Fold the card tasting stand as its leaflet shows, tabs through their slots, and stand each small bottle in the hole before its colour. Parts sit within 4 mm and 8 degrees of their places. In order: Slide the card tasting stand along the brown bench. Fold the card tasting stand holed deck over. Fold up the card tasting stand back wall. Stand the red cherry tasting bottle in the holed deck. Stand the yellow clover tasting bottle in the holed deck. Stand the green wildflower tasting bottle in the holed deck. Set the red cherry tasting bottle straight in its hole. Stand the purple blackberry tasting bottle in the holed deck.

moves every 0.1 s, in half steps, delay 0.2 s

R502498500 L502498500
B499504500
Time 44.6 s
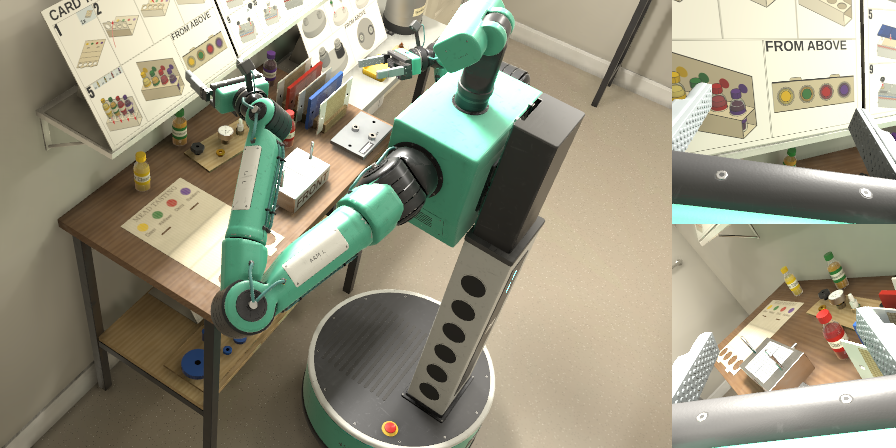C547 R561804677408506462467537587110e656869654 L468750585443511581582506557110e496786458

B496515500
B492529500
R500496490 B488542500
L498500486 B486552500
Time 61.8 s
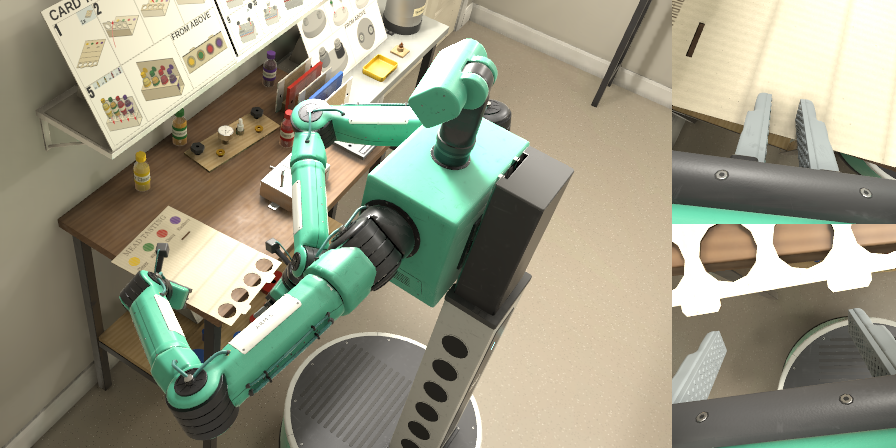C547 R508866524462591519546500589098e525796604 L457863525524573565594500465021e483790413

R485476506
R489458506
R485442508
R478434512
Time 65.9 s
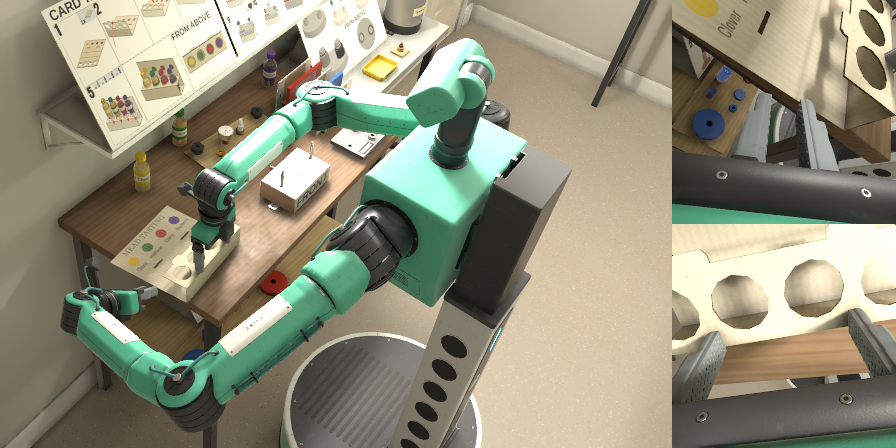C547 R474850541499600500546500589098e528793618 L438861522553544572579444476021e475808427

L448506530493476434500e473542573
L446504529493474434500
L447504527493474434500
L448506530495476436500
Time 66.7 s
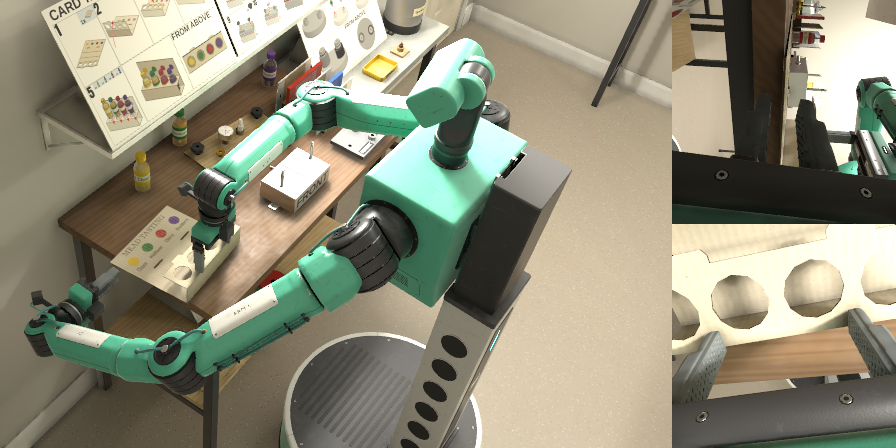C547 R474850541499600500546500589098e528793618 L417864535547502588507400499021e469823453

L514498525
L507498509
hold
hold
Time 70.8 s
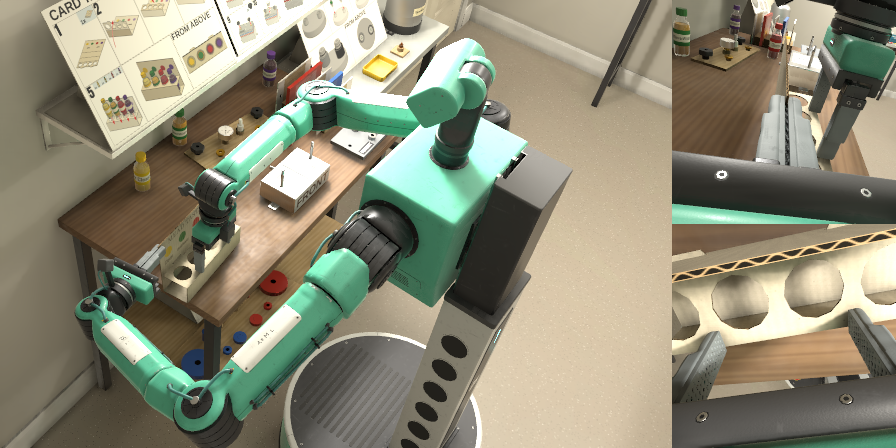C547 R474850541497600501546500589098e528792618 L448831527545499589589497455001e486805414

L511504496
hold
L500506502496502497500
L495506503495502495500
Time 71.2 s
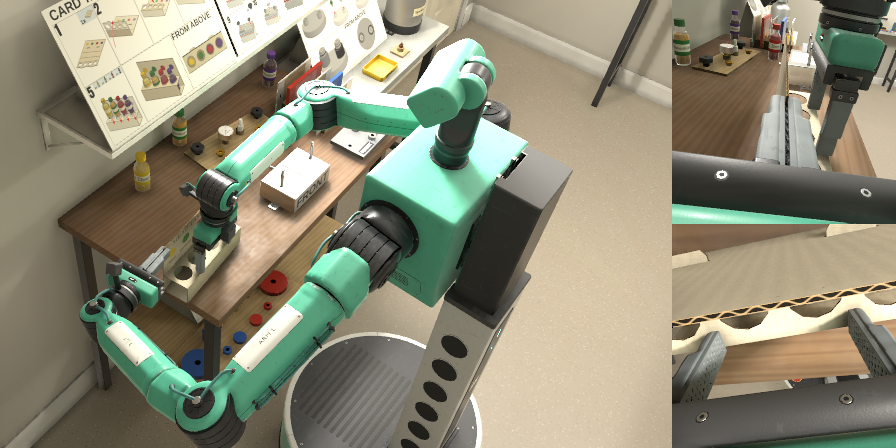C547 R474850541497600501545500589098e528792618 L450831526545499589589504455001e487803413

L495506503495500495500
hold
hold
L500504500498500500540
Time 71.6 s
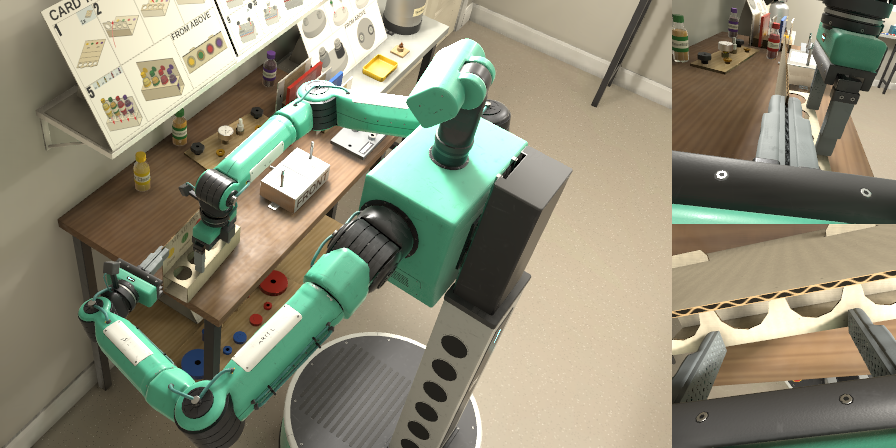C547 R474850541497600501545500589098e528792618 L449831526545499589589500455001e486804414

L500504500498500500540
L500502500498500500539
hold
L502498500
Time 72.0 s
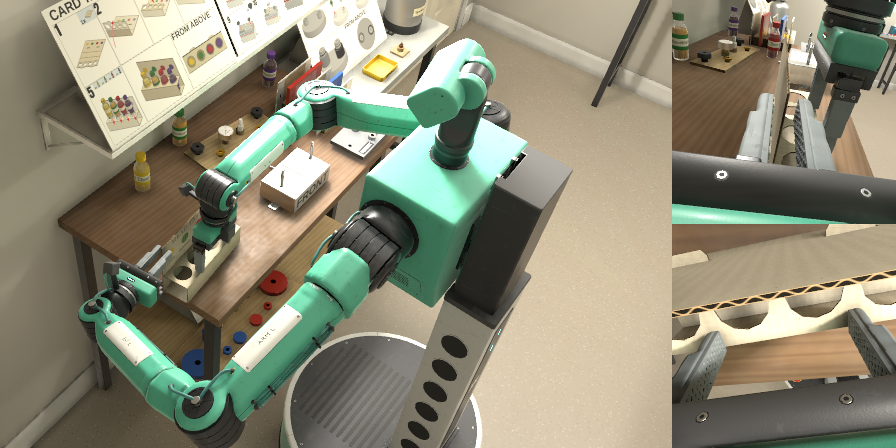C547 R474850541497600501545500589098e528792618 L449832526545499589589500455039e486804414

hold
hold
hold
R505472505500502500460 L472500471498498502500
R509432516502502502460 L441502451494496501500
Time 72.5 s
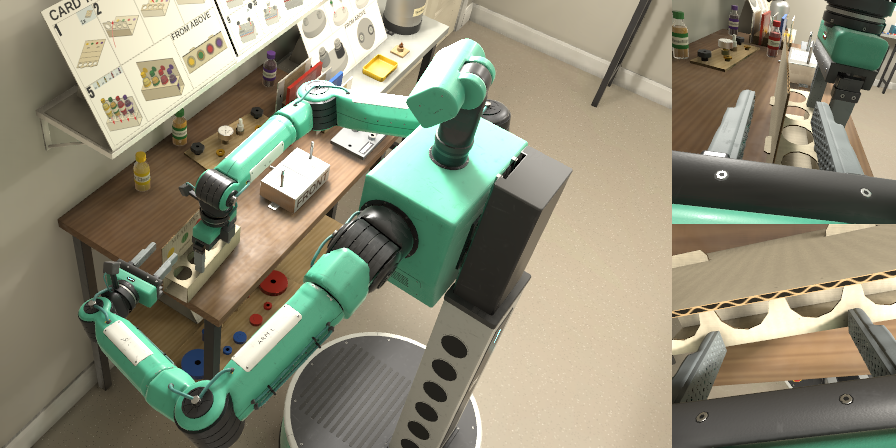C547 R474850541497600501545500589098e528792618 L449831526545500589589500455046e486804414

R523418553503504507460 L418502490487488504500
R541438592507508509476 L420506553479482505500
R549456620507510509500 L439506607477480506500
R551464626509510510500 L466506628477480506500
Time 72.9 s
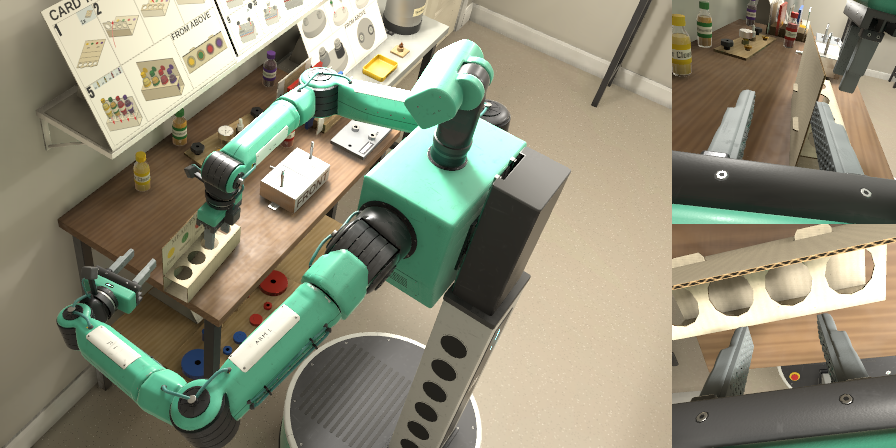C547 R478837551494600504548500587047e531785629 L434833525539509592592498461046e483806418

R552468624508512512500 L485506637477478506500
R554470625508512512500 L493504637477478506500
R554472625509510510500 L503506634479480506500
R554472625509510510500 L512508634479480506500e451498571
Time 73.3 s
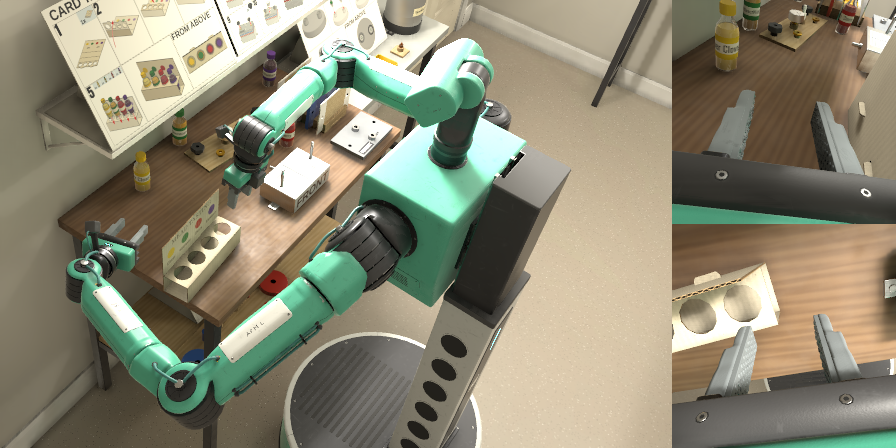C547 R488830577486599509555500583047e544780651 L429835552525525593597496475046e475812430

R548466624509510510500 L512504632479480506500
R544458623509510510500 L500492630479480506500
R546460623507508507500 L477482624479482506500
R549472626505508507500 L455478608481484507500
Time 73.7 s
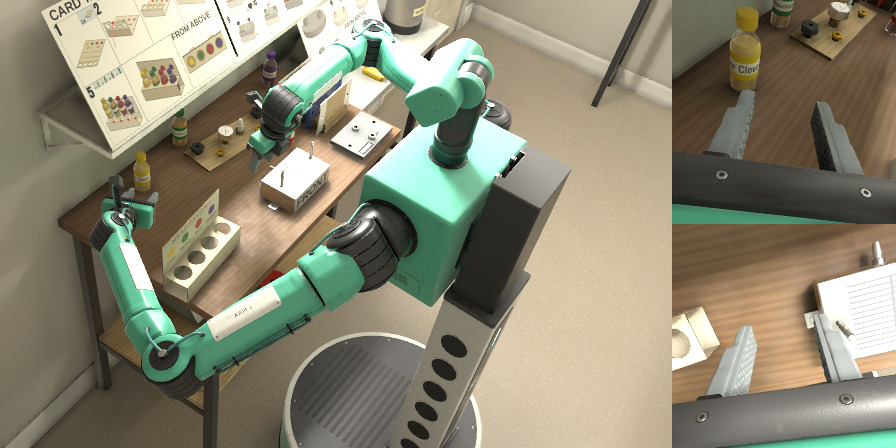C547 R498823602480597516561500579047e563775669 L430836579511540591599498489046e465810446

R554486625505508505500 L466484567489488504500
R558498624505506505500e623498553 L489492527496494501500
R561508620505504505500e628500546
R557518617503504505500
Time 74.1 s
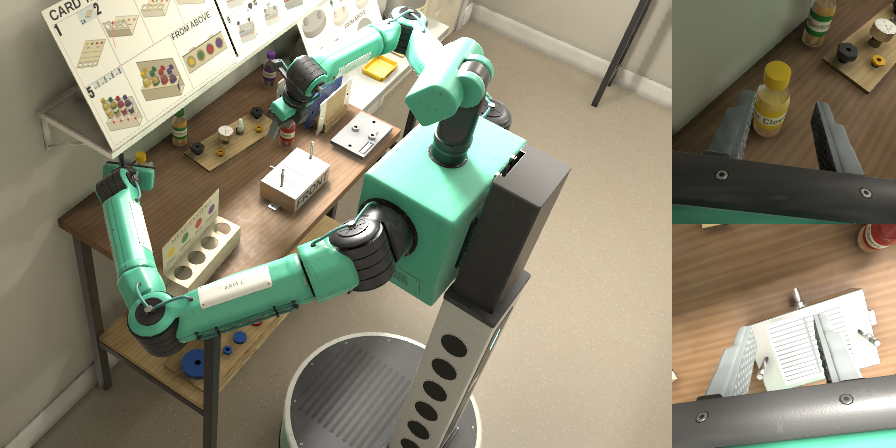C547 R508820628476595520565500576047e588773682 L423833594503548587600500497046e458806460

R547536618504504503500
R534544607504504503500
R520532570
L500498498
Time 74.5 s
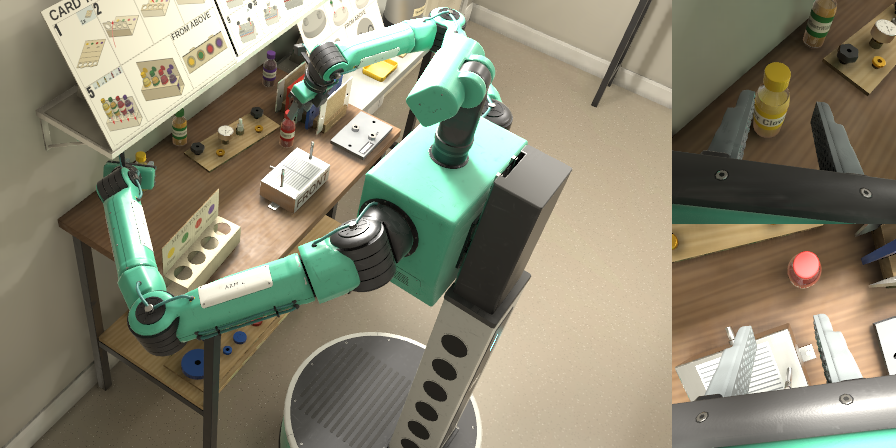C547 R518826652474594523567500575047e612777687 L424833594503548587600500497046e458806460

R500500498
hold
hold
R502498500
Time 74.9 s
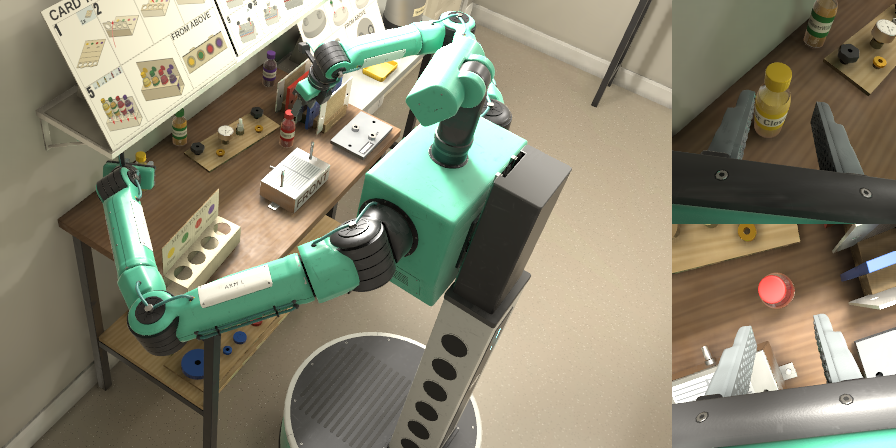C547 R519828656474594524567500574047e615777687 L423833594503548587600500497046e458806460

R491512505
R471536515
R460552522
R465550525
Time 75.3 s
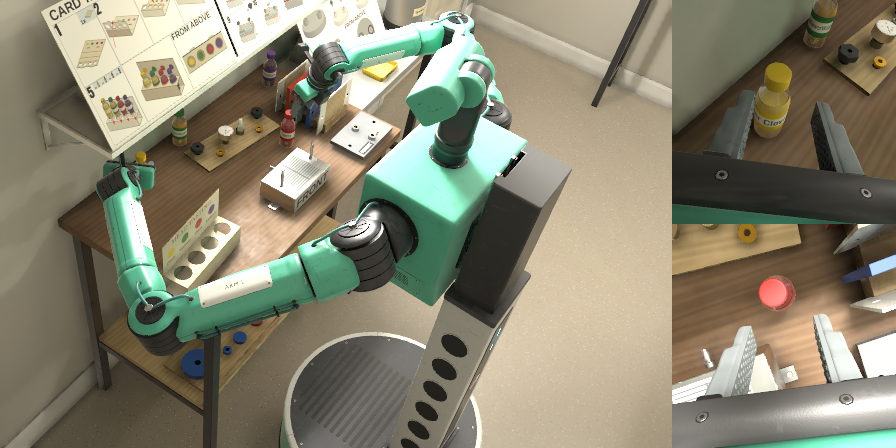C547 R516831657474594524567500574047e613779687 L423833594503548587600500497046e458806460

R481534517
R495514507
hold
hold
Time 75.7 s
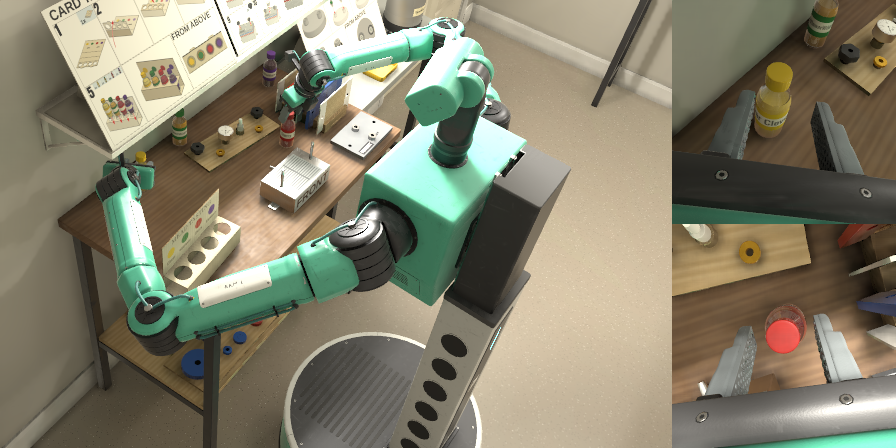C547 R511839661474594524567500574047e610783687 L423833594503548587600500497046e458806460

hold
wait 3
R502496498e496496499
Re496496499
R502498498
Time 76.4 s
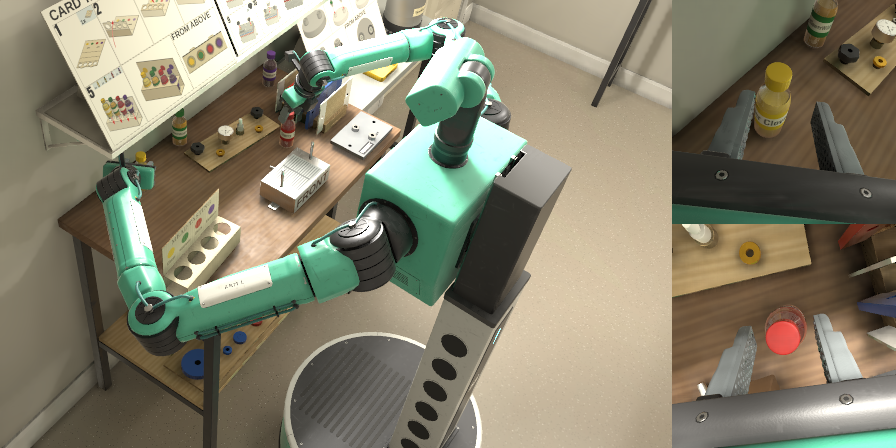C547 R511839661474594524567500574047e610782687 L423833594503548587600500497046e458806460

hold
R502500498500500500460
R502498498500500500460
R502498498500500500464
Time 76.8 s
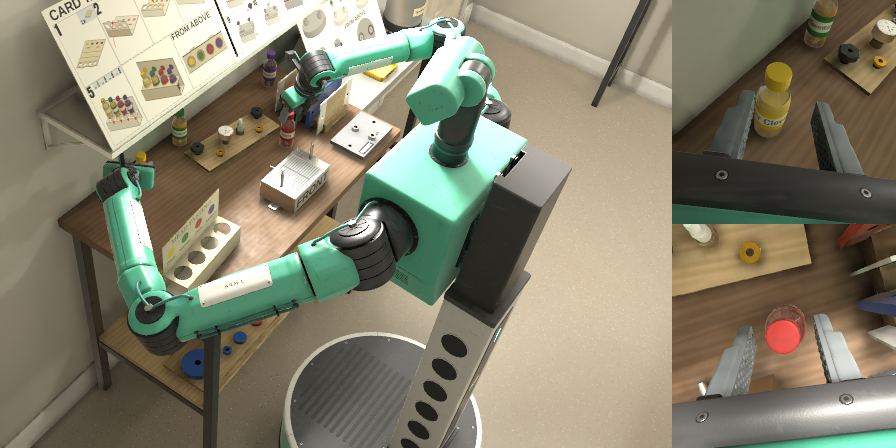C547 R511839661474594524567500574046e610782687 L423833594503548587600500497046e458805460

hold
R502494498
R499476492
R497454481
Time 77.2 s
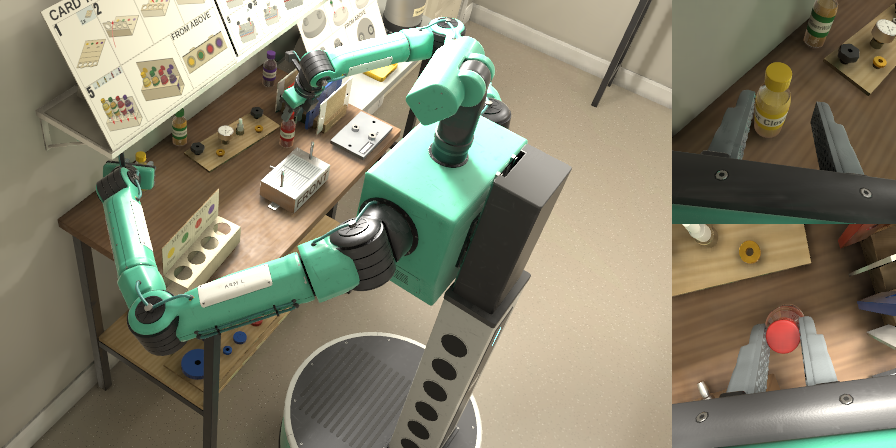C547 R511839660474594524567500574024e610782687 L423833594503548587600500497046e458805460

R490432452500496502500
R485420422500492500500e446464493
R474418400500488500500e425458487 L502498498
R464424388500488500500
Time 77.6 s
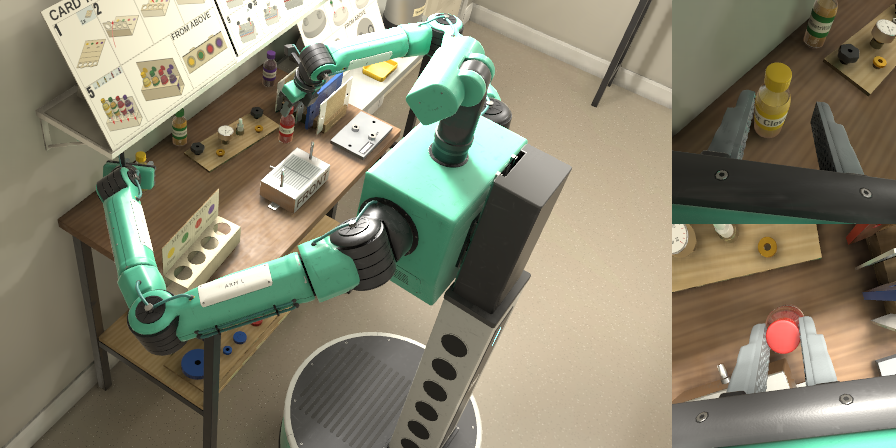C547 R509827652473594523565500576024e604777686 L423833594503548587600500497046e458806460

R456444379500486500500
R449464374500486500500
R449482370500486502500
R455494369500486502500e390492443
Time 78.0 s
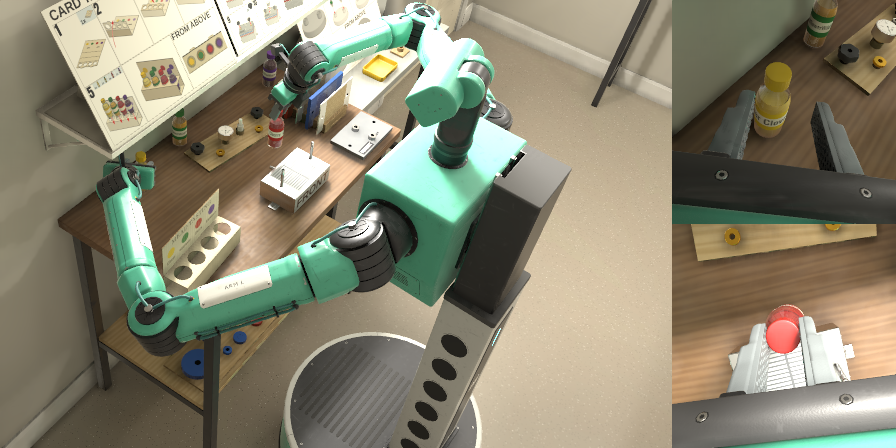C547 R500815627472594521557499582024e583771680 L423833594503548587600500497046e458806460

R464500366500486500500
R470498365500486500500
R473500361498486502500
R473500363498486502500
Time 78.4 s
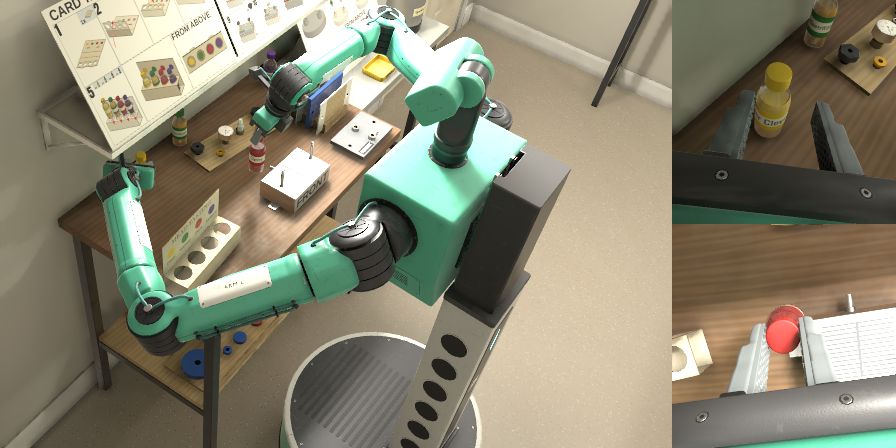C547 R491815600470594518549499587024e560770667 L423833594503548587600500497046e458806460

R471500363500486500500
R466502366500486500500
R462508366500486502500
R459514373498488502500
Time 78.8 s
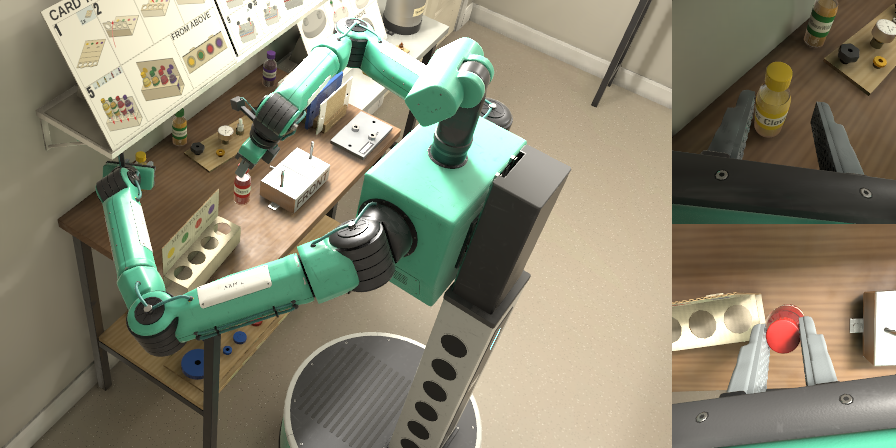C547 R484816571469594515540499592024e541770648 L423833594503548587600500497046e458806460

R454520401498490502500
R450524435500490502500
R467516470
hold
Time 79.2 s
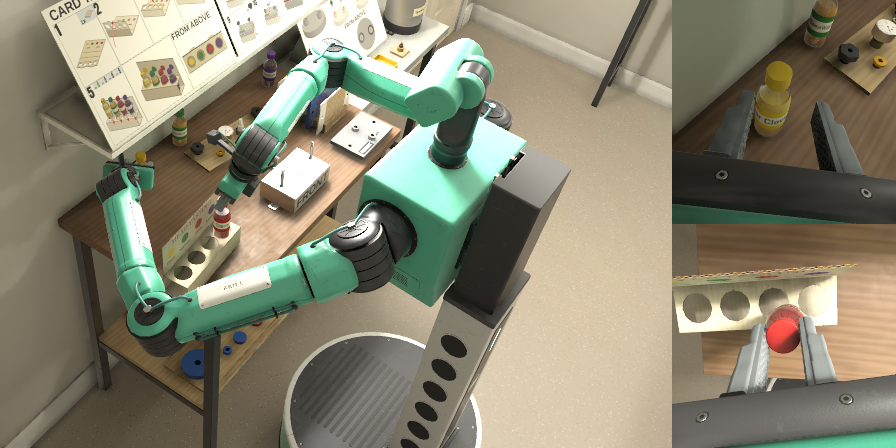C547 R474820550467594512533500594024e530772629 L423833594503548587600500497046e458806460

hold
hold
R502498500
hold
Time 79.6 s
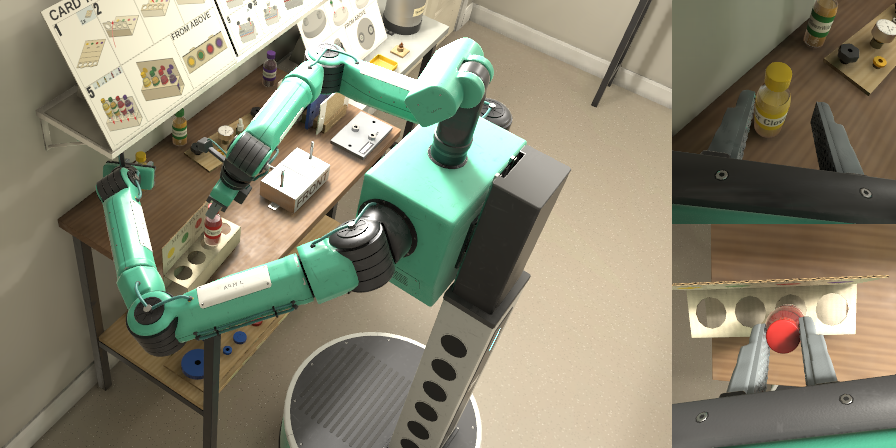C547 R473821549466594511532500595024e530772628 L423833594503548587600500497046e458806460

R497504504 L499506516
R490518509 L494518546
R490530510 L495524564
R495538507 L498522560
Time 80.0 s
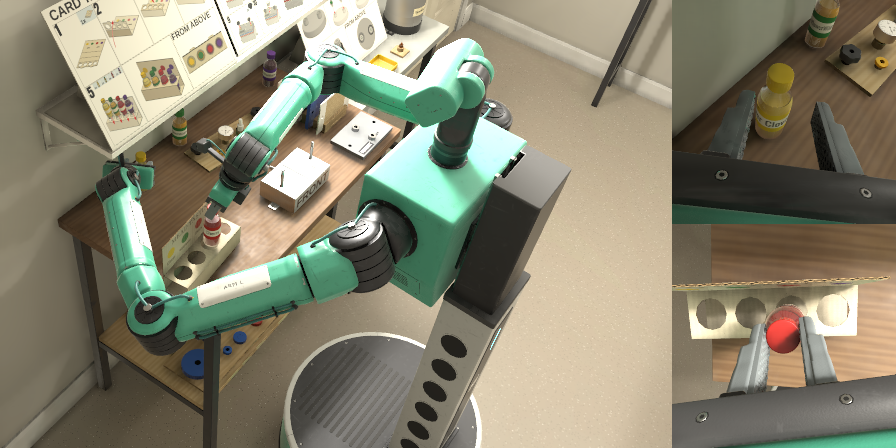C547 R471823549467594512532500595024e530773628 L422835598503548587600500497046e457807464

R502546502 L501512539
R504558499 L503502517
R504558499
R504546501
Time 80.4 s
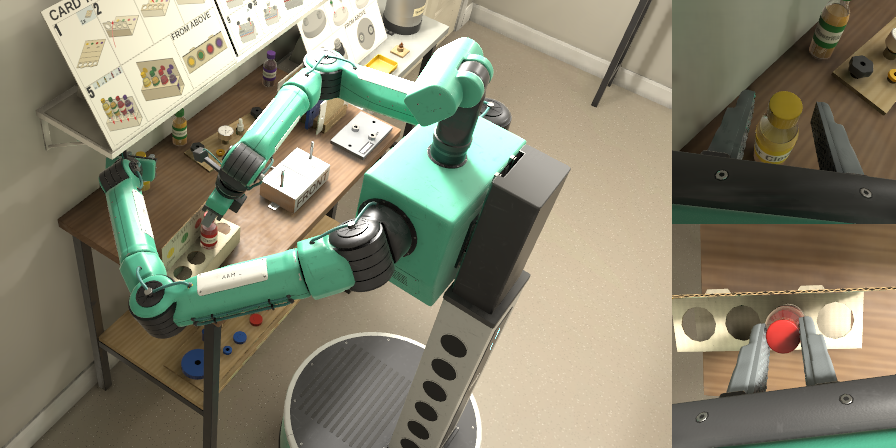C547 R470833550467594511532500595024e530779628 L422839607503548587600500497046e457809473

R504526501
R504510503
hold
hold
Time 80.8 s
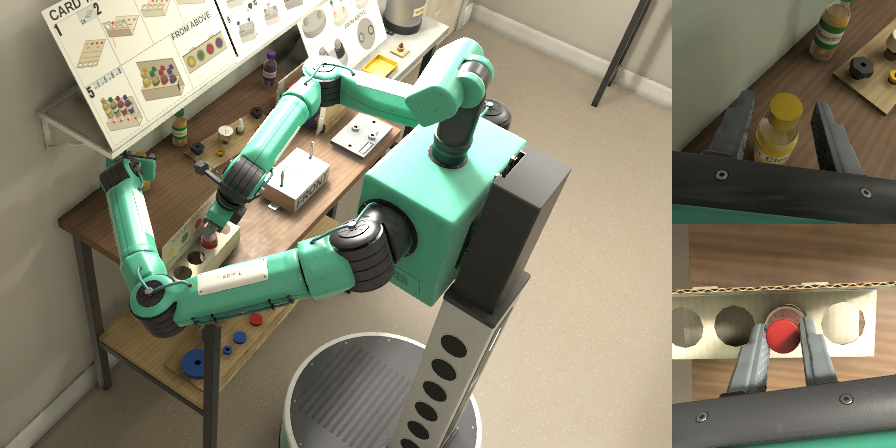C547 R470839550466593511532500595024e530782627 L422839607503548587600500497046e457809473

R502510502500500498522 L502498500500500500460
L504498501500500500460
R502504500 L504498501500500500465
hold
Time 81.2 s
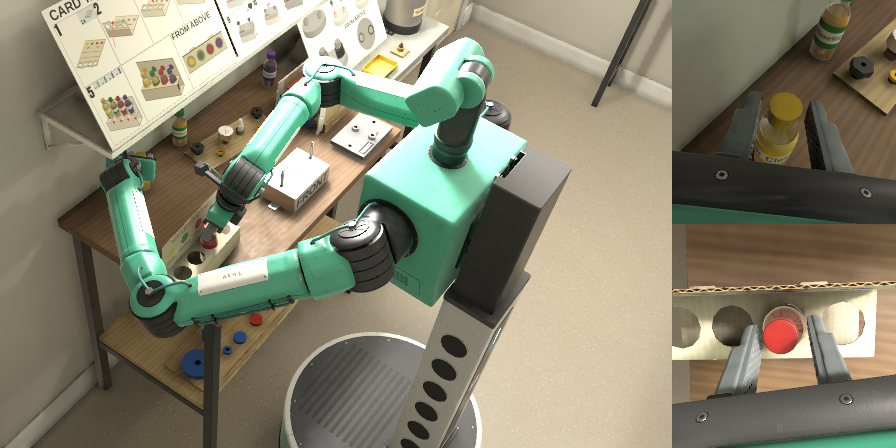C547 R470840550467594512532500595046e530783627 L422839607503548587600500497024e457810473

R506490499 L504494499
R517454495500498500500 L510482491
R528418491500492500500e501454508 L516470476
R533406487500472502500e505446519 L533470447500498502500
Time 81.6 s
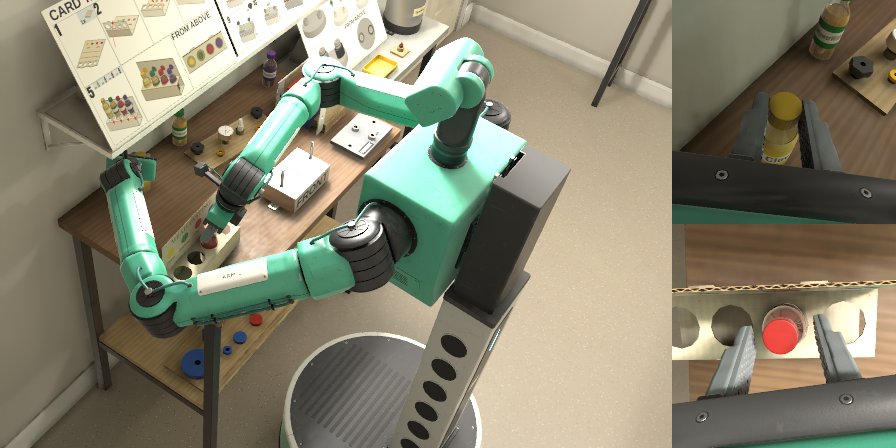C547 R471837550467594511532500595046e530781628 L422838606503548587600499497024e457809472

R529414485500454502500 L552478422500496502500
R527424482500444502500 L560484401500494500500e523474390
R525424482500442502500 L559476392502494498500e532460386
R527426482500444502500 L554468387500494500500
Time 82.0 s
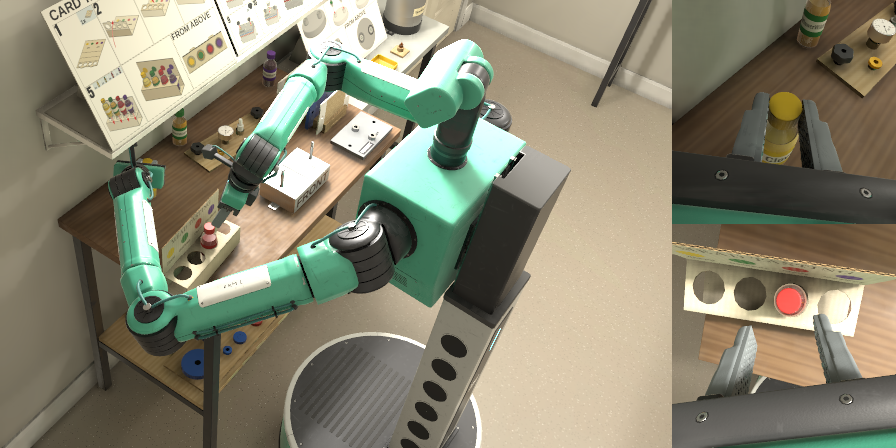C547 R477819546464593501504500600046e532771632 L431834591500549587600500500024e459804454

R527428482500450502500 L545458388500494500500
R518452489500468502500 L528438393500494500500
L517422401500494500500
R502498500 L510408406500492500500
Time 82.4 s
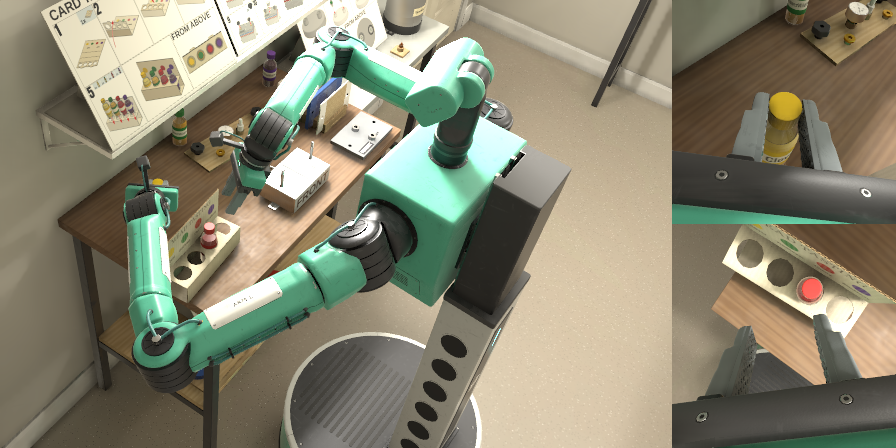C547 R482806543464593489470499596046e534765636 L439825568496548587600500505024e468793431

L509404412500492500500
L511402413500492500500
L515406409500492500500
R504498501 L521418402502492500500
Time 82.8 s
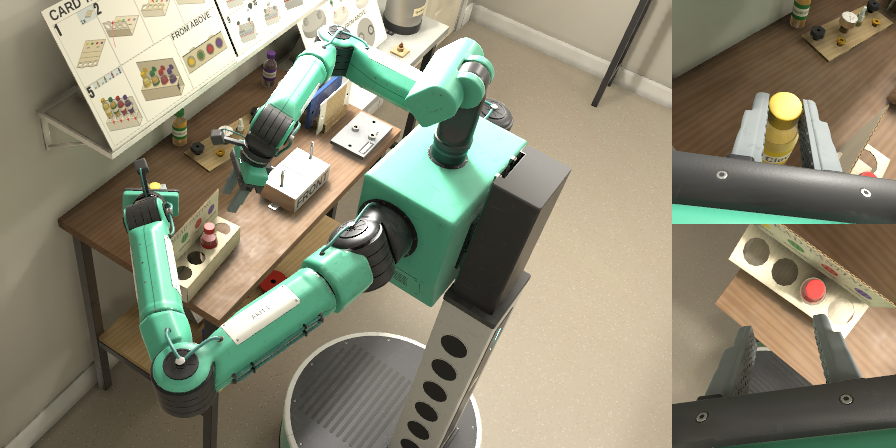C547 R482806543464593489470500595046e534765636 L441807549491549587599500511024e479780414

L524434393502492500500
L528462385500492500500e613434430
L533494388500492502500e618448441
L548538421500490500500e598462458
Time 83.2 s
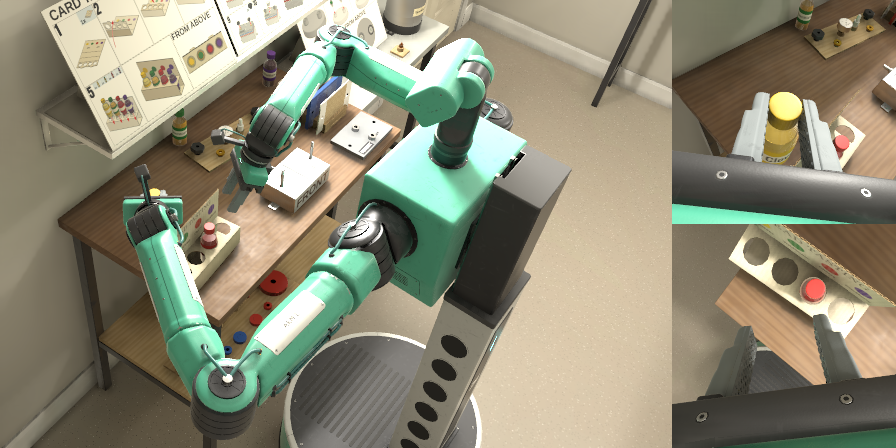C547 R482806543464593489470500595046e534765636 L445794527485549586599500517024e500766399

L559570461500490500500
L560582506500492500500
L551578533498494500500e476484510
L539568543498494500500e452494520
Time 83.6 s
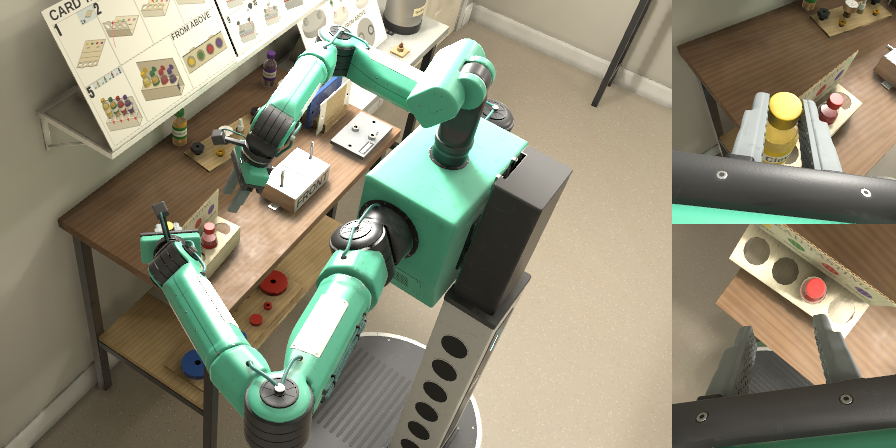C547 R482806543464593489470500595046e534765636 L456806517479548585597500524024e514759393

L523554543500496500500e446510521
L509542540e446532521
L503526529
hold
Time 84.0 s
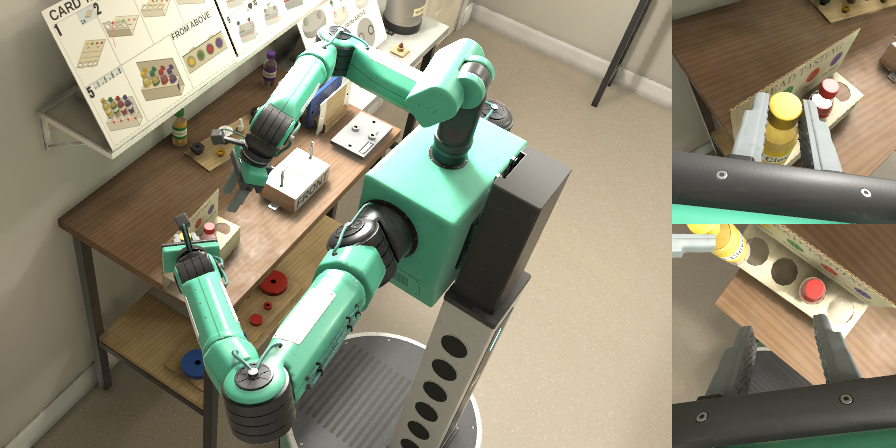C547 R482806543464593489470500595046e534765636 L461819526477549584596500526024e504760397

L504498503
hold
hold
hold
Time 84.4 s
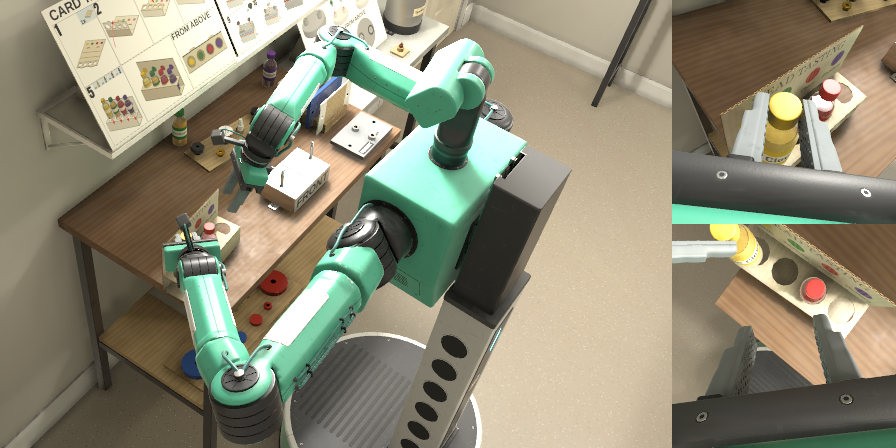C547 R482806543464593489470500595046e534765636 L461820527477549584596500527024e502762398

hold
L504498503
R504498503 L506498503
hold
hold
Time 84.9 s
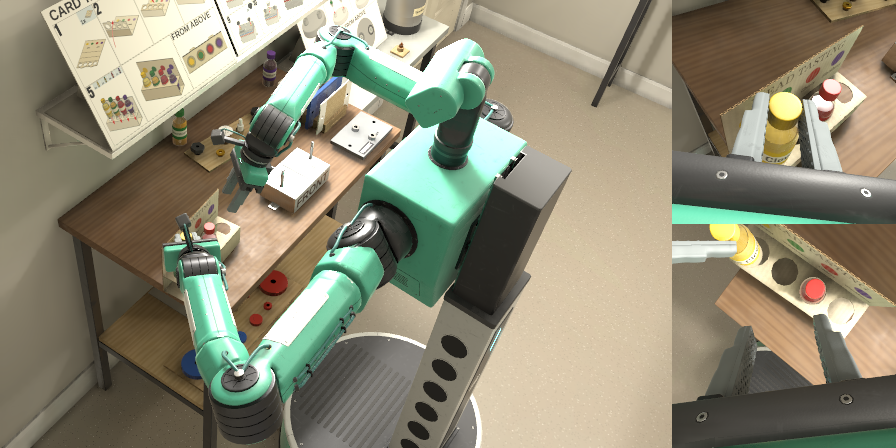C547 R482806543464593489470500595046e534765636 L460820527477549584596500527024e502763398

hold
L493512507
L486528510
L488538508
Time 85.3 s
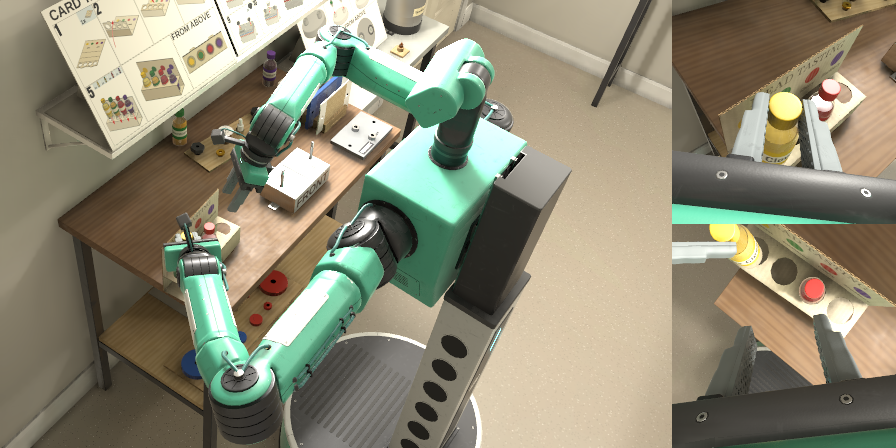C547 R482806543464593489470500595046e534765636 L460821528477549584596500527024e501763398

L497542504
L504554501
L506562501
L504554503
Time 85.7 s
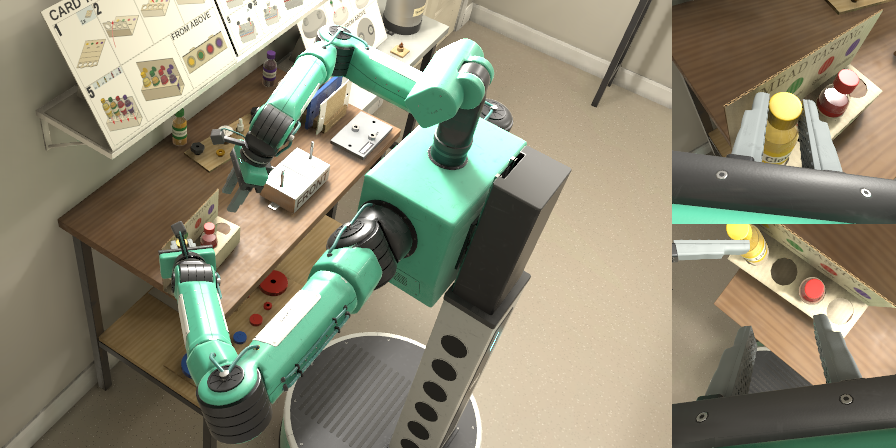C547 R482806543464593489470500595046e534765636 L458831528477549584596500527024e497768400

L504540503
L506520501
L504510499
hold
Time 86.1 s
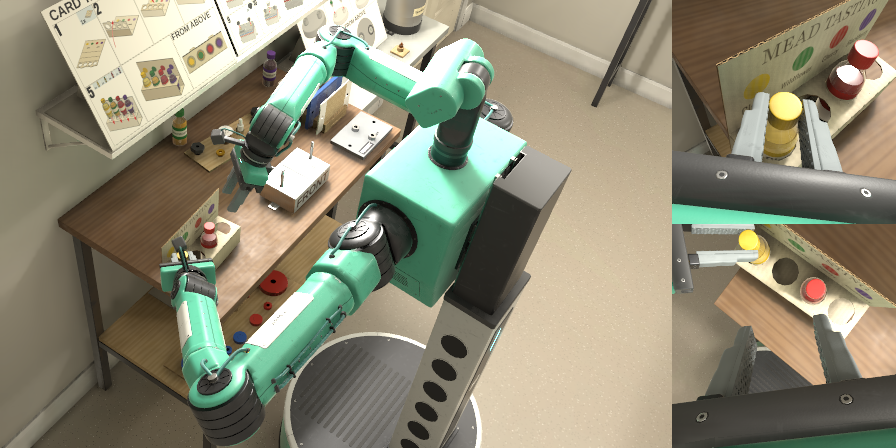C547 R482806543464593489470500595046e534765636 L458838529477547585596500526024e495772402

hold
L504512499496500497522
hold
hold
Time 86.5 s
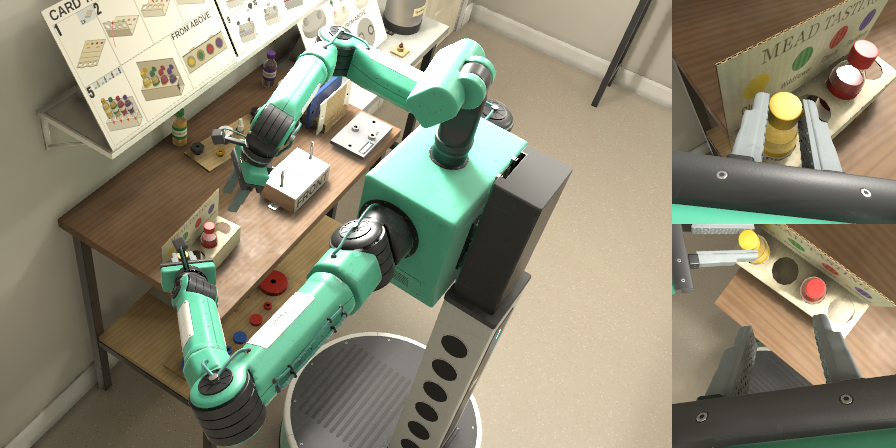C547 R482806543464593489470500595046e534765636 L458840528477548584596500527036e494773402

L504498503500500502500
R506498503 L504496499
R507502519500504502500 L506488489500498500500
R507508540501510504500 L508478477
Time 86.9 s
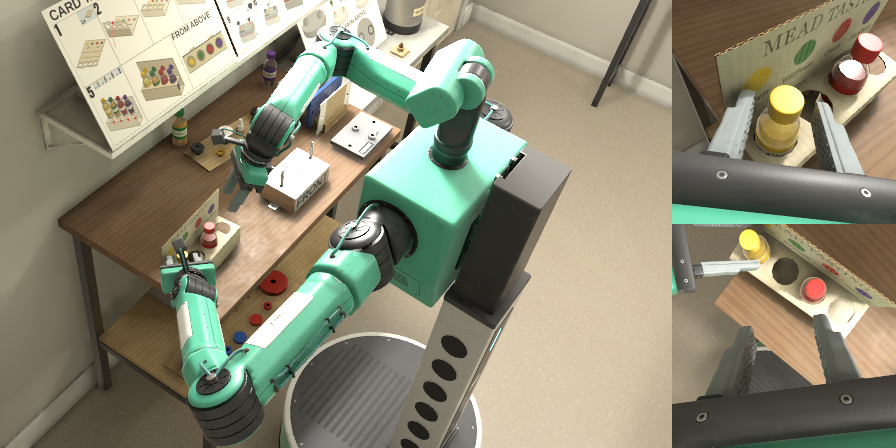C547 R482806543464593489470500595046e534765637 L458840529477548584596500526046e494773402

R510510550501514506500 L509474471
R512510551501514508500 L509474469
R510510550501514508500 L507474471
R512516573502522511500 L481454482500492500500
